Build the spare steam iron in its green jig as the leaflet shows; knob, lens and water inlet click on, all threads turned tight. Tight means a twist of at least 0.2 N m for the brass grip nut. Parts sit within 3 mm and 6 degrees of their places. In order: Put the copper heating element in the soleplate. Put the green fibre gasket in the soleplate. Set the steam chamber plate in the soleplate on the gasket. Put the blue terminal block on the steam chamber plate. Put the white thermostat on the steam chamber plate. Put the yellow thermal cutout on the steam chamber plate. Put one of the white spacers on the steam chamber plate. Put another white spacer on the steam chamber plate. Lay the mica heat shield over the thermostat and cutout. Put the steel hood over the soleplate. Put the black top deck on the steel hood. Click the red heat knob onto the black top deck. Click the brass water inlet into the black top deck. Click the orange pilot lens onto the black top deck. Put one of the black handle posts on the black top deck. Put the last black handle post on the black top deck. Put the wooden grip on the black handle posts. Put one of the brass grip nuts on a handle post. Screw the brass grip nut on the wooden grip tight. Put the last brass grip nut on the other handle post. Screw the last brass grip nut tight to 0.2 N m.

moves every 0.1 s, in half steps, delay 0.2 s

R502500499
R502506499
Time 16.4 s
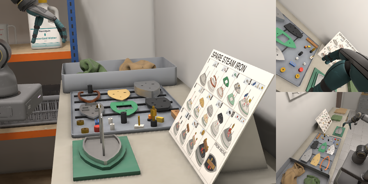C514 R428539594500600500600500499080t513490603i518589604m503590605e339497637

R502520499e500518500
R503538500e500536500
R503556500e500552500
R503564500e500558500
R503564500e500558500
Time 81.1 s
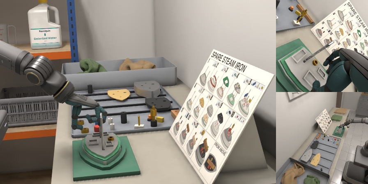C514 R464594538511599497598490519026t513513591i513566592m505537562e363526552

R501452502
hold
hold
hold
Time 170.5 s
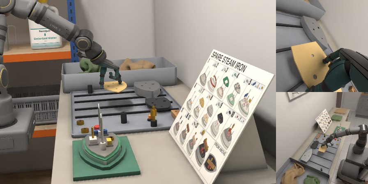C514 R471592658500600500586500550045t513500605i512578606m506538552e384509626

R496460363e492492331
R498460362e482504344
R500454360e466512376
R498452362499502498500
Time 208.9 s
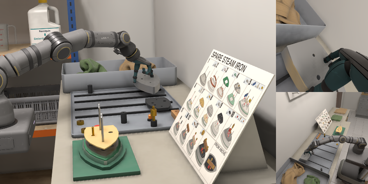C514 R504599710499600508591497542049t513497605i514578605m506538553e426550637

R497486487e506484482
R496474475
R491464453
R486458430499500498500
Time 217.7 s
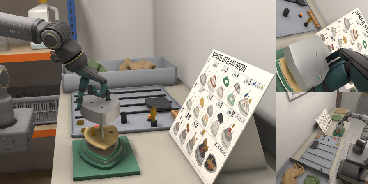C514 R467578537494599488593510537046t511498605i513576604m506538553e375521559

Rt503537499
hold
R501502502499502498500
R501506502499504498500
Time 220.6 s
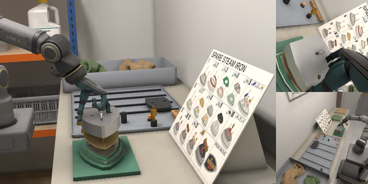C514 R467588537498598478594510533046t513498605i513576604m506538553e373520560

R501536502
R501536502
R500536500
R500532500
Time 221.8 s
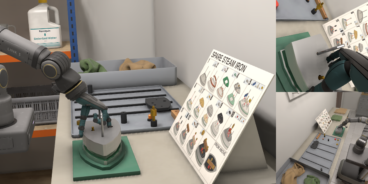C514 R468598537500598478594507533046t512497605i512574604m506538553e375522557

hold
R504500499500500500500
hold
hold
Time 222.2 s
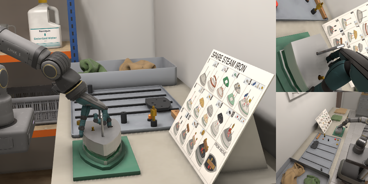C514 R468598537501598478594507533046t512497605i513574604m506538553e374522557

hold
hold
R503500500500500500500
hold
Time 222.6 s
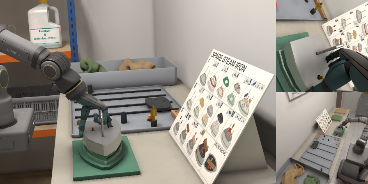C514 R468598537501598479594506533047t513496605i514574604m506538553e374522557

hold
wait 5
Rt501534500i501471497
Rt500516502i500486500
Rt501500500i500500501
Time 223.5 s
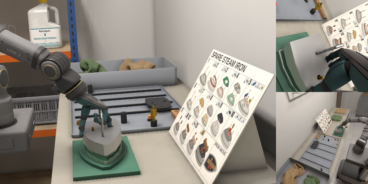C514 R468598537501598479594506533047t513496605i514573604m506538553e374522557

Rt500499500i500501500
R500500500i500501500
Rt499500500i500501500
Rt500499500i500502500
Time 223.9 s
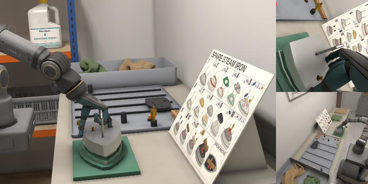C514 R468598537501598479594506533052t514492604i514576605m506538553e374522557

Rt500498499i500509500m500499504
Rt500497499i499510499m500499506
Rt500498499i499508499m500499506
Rt499500500i498505498m500500505
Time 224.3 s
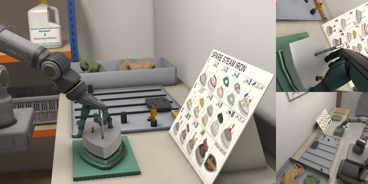C514 R468598537501598479594506533056t513491604i514582605m506537555e374522557

R500506500500500503500t500502501
R496514498499500506500t500503501i498505498m500500502
R495518497499500508500t500504501i497503499
R495514497i498501500
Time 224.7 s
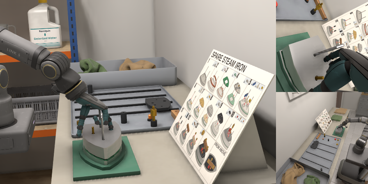C514 R468598537501598479594507534057t513491604i514585604m506537561e374522557

R495508497i498498501
R496508495500502503500i499496501m500500501
R498504497i500494502
R499500496i500492502
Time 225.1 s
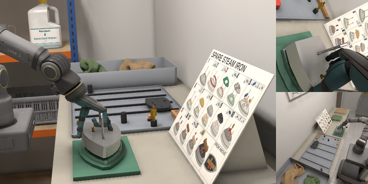C514 R467599537499598478594509534055t513494604i512588604m506537562e374522557

R500492497i500491502
R500484497i500490502
R499478498i500490502
R498474497i499491502
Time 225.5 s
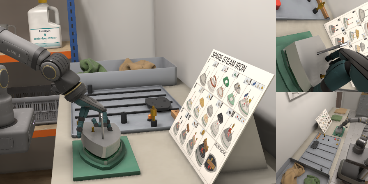C514 R467599537499598479594509534055t513494604i512587604m506537563e374522558

R498478497i499491502
Ri499491502
Ri499490502
hold
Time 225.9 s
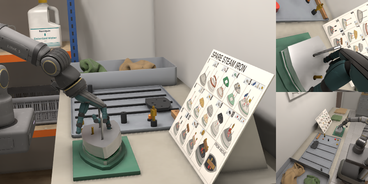C514 R467595537498598478594510534053t513494604i513583605m506537563e374521559

hold
Ri499492501
Ri500506499
Ri501510498
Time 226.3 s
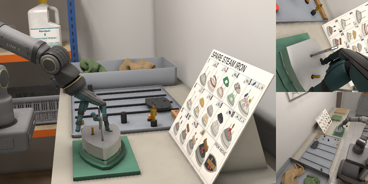C514 R466595537498598478594509533049t513494604i512576607m506537563e374521559

R501490502t500499500i501510498
R501474502
R506452511
R510434523
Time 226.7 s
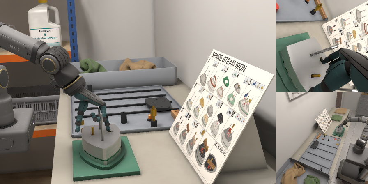C514 R466595537498598478594510533053t513494604i513583606m506537563e374521559

R521430550503498500500
R533438581504498499500
R545456609507496499500
R552476627507496499500
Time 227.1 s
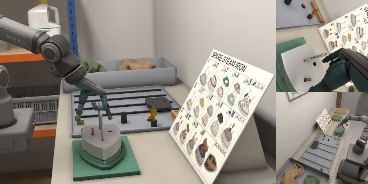C514 R468585541498598479594509533055t513493604i513585605m506537563e374517564

R554494633508494501500
R554504633508494501500
R554512633508496501500
R554516633509496498500
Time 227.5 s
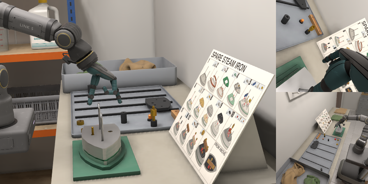C514 R475581558498598482593508536055t513493604i513585605m506537563e378514569

R554520633509496498500
R554522633
R553524632507496499500
R553526632507496499500
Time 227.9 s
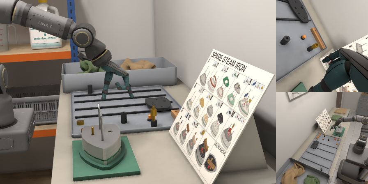C514 R483583579499599486592507538055t513493604i513585605m506537563e386512574

R553528632507496499500e571516526
R553530632507496499500e575520527
R554530633506496498500e577524533
R554532633507496499500
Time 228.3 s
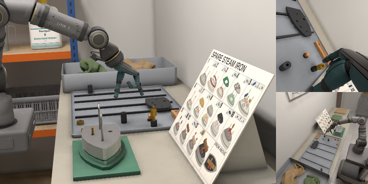C514 R492588602499600490591505540055t513493604i513585605m506537563e399514580

R553532632507496499500
R551532633507496499500
R551530633506496498500
R551530633508494497500
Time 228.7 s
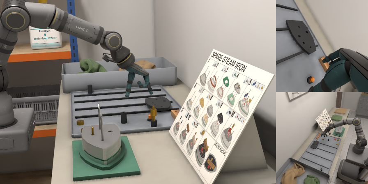C514 R500592621499600494591504542055t513493604i513585605m506537563e409517584

R548528623
R544526608507496499500
R534520585
R525516564504498499500
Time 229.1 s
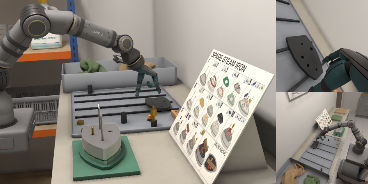C514 R508597642499600497590502544055t513493604i513585605m506537563e421524594

R515510542
hold
R505500509
hold
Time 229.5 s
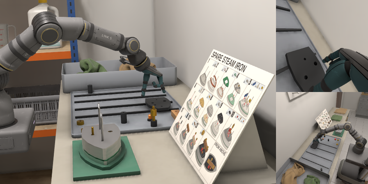C514 R513600654499600499589501546055t513493604i513585605m506537563e427531601

hold
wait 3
R498500497
hold
hold
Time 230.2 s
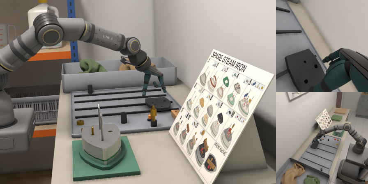C514 R513600655500600500589500546055t513493604i513585605m506537563e427531601

R500498497
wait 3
R499508498
R499518498
R499534498
